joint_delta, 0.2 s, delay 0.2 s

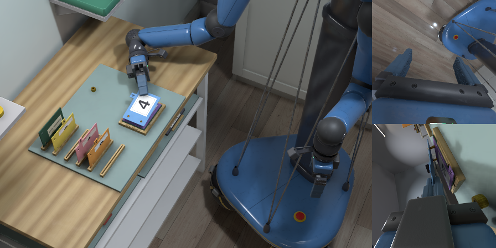R joints 48 12 61 75 -106 -14, 452 -324 63, 47 87 -16, -19 -8 -98, 6. L joints 21 -23 138 1 -114 116, 267 282 106, 3 -1 -100, -69 -72 -1, 94. Torso joints 673. Base. Camera 1164 850 1607, -38 -50 -78, -80 61 0

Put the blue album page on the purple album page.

R498503491487505500519 B500500500
